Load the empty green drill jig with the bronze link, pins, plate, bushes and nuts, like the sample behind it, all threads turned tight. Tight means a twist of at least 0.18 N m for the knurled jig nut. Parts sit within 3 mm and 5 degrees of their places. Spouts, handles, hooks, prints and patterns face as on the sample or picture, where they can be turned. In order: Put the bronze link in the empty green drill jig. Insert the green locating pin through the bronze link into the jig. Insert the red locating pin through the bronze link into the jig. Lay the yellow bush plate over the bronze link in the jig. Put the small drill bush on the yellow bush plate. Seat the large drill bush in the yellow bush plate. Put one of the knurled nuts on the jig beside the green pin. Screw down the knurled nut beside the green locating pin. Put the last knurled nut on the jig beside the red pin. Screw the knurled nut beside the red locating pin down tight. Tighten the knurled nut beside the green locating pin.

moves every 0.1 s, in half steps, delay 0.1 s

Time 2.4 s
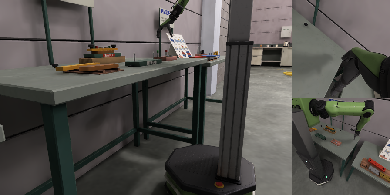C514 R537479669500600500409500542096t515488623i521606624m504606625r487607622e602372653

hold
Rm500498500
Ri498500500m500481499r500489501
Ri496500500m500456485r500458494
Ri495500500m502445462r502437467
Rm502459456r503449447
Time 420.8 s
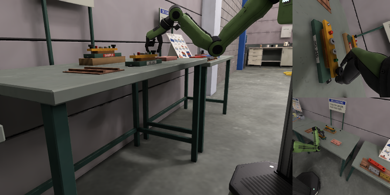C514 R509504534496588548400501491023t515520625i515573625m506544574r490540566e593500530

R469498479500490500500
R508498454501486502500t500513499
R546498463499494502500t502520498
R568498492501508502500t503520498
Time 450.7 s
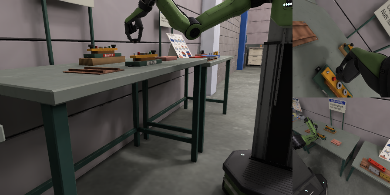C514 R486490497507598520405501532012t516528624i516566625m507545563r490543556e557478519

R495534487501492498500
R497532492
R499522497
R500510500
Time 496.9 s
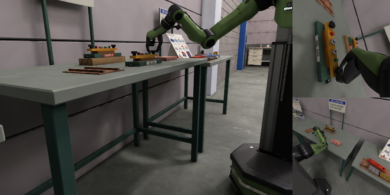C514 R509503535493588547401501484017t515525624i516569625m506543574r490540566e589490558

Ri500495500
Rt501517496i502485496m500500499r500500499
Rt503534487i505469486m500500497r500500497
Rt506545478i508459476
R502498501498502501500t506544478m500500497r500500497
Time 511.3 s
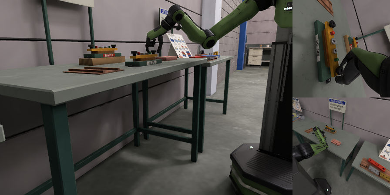C514 R509504535493588547401501484022t515521624i515573625m506543574r490540566e589490558

hold
R501498498
hold
hold
Rt500504500i500496500
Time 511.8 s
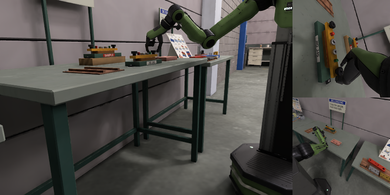C514 R509504534493588547401501483022t515521624i515573625m506543574r490540566e589490557

Ri500495500
Rt500504500i500495500
Rt500504500i500495500
Rt500499500i500495500
Ri500495500
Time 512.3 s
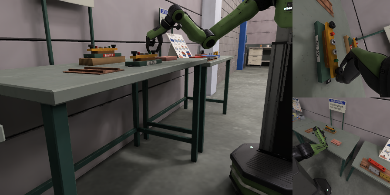C514 R509504534493588547401501483016t515524624i515568625m506543574r490540566e589490558

Ri500495500
Rt501517496i502484495m500500498r500500499
Rt503534488i505469486m500500497r500500497
Rt505545478i509459475m500500497
R500498500500502500500m500500497r500500497
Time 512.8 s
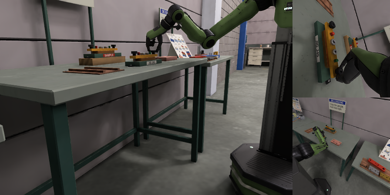C514 R508504534493588547401501483013t515526624i516563625m506543573r490540565e589490558

R500498500492512500500t505544478i508458474m500500497r500500497
R498498501486522498500i509458475m500500497r500500497
R497496503484528499500m500500497r500500497
R499496504484530499500
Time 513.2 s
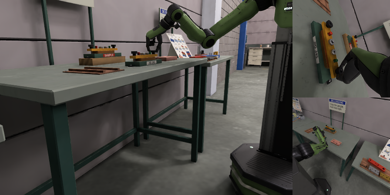C514 R508504534497590543400501492011t514527624i516563625m506543569r490540561e588489557

R499496504483530501500m500500497r500501497
R500496506485530502500
R500496508485530502500t512545478i509459476m500500497r500501498
R502496507485530502500
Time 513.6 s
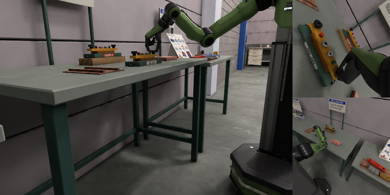C514 R508504534505596529401500516011t509527624i516562625m506544566r490541558e586487555

R502496507486530504500t515545477i508460477m500501498r500501499
R503496509487528502500
R504496507491518502500
Rt517545477m500501499r500501499
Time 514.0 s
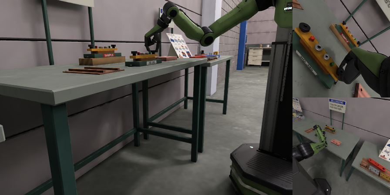C514 R508504535507598519406500534011t508527623i517562625m506544563r490542557e585486554

hold
R503498505501502498500
hold
Rt518546476
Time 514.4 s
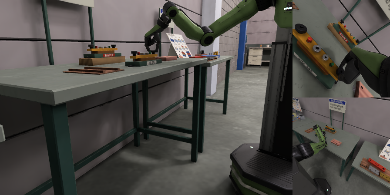C514 R508504535507598517407500536012t508527624i517562625m506545562r490543556e585486554

R503498503500502500500
R505496506495514503500t519546476i508461478
R505498506491522503500
R503498503493518502500
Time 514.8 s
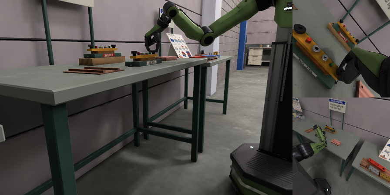C514 R508504535506599514409500542012t510527624i516563625m506545562r490543556e585485555

hold
hold
R505498504495514503500
R505498506490524505500t519546475i508461479
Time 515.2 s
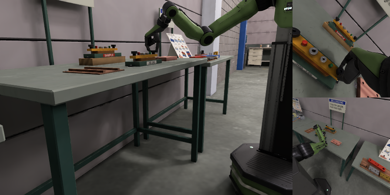C514 R508504535506599511411500547012t510527624i516563625m506545562r490543556e585485555

R505498506493520504500
hold
hold
Rt516536485i505469486
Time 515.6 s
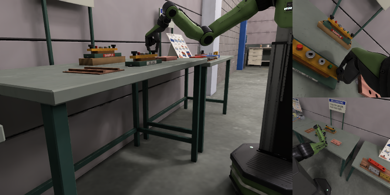C514 R508504535504600506416500555012t511527624i516563625m506545562r490543556e585485555

Rt506513497i501489497
Rt500499500i500501500
Rt500498500i500502500
Rt500497500i500503500
Rt500496500i500503500
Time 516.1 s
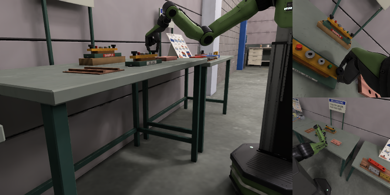C514 R509504535504600506417501556016t510524624i516566625m506545562r490543556e585485555

Rt502493500i499508500m500499505r500498504
Rt503496500i499506500m500498507r500499505
Rt504499500i499503500m500499508r500499505
Rm500500506r500499506
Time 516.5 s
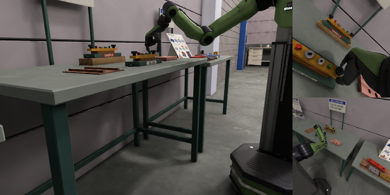C514 R509503535505600506417501556024t513519624i515573625m506543569r490542560e585485555

Rm500500505r500499505
Rm500500502r500499504
Rm500500502
hold
hold
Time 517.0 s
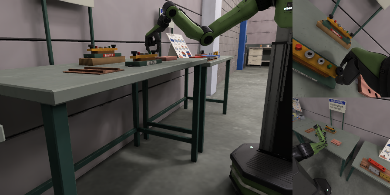C514 R509503535505600506417501556023t515520624i515573625m506543574r490540566e585485555

R501486498t501492501i500509500
R501470498500496500500t501489501i500511500
R499450498505486497500
R499438498510476495500
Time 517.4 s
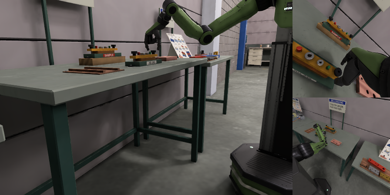C514 R509499535505600506416500554036t515512625i515582626m506544574r490540566e584484554

R501440498514468494500
R501452498514466494500
R501468498512476495500
R501482498507484496500
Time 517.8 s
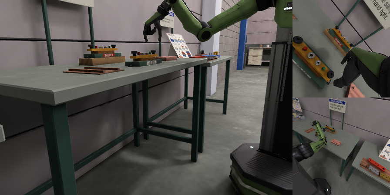C514 R509487535506598517406500534040t516509625i515584625m506544574r490540566e581479553

R501492498
hold
hold
R500500500
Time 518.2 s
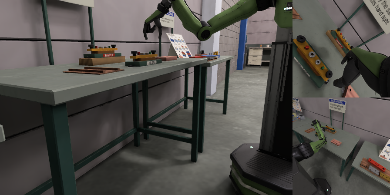C514 R509486535507598520404501529040t516509625i515584625m506544574r490540566e581478552

hold
hold
hold
hold
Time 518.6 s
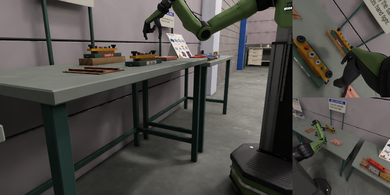C514 R509486535507598520404501529040t516509625i515584625m506544574r490540566e581478552

hold
hold
hold
hold
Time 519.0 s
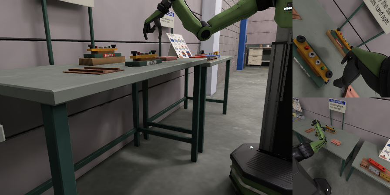C514 R509486535507598520404501529040t516509625i515584625m506544574r490540566e581478552

done
